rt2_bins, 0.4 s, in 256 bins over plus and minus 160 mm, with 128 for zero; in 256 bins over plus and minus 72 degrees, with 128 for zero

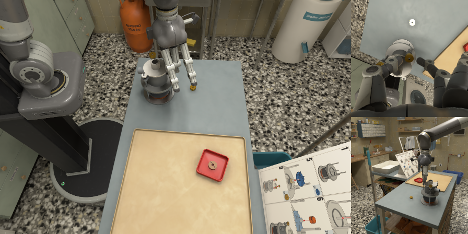R 523 -55 1043, 0 0 -100, 27 -96 0, 36, tips 0 -30 176, 30 125 157, 0 29 178, -30 125 157. Camera 476 -603 1563, 6 53 -85, 99 -14 -2

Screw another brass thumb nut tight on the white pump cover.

0 128 128 121 128 128 128 194 128 128 128 128 128 128 128 128 128 128 128 128
